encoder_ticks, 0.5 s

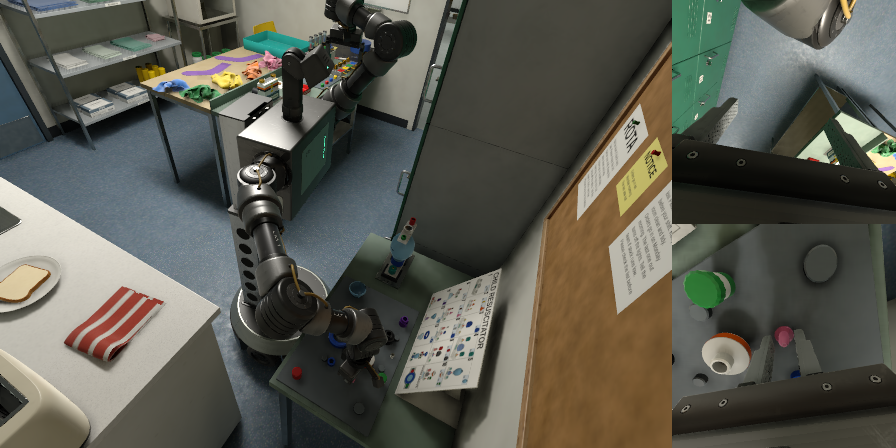R joints 88 55 -122 93 -56 -3 -33, 473 -455 774, 0 0 -100, -34 -94 0, 27. L joints 140 -11 16 126 83 81 -161, 75 380 1361, -6 14 -99, -99 -12 4, 110. Torso joints 729. Base. Camera 484 -893 1807, -19 69 -69, 93 35 9
3052,2675,655,3107,1407,2019,1674,27,3641,1928,2226,3486,2993,2969,212,110,729,0,0,2048

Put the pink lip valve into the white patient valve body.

3056,2678,656,3112,1403,2018,1676,10,3641,1928,2225,3486,2992,2969,212,110,729,0,0,2048
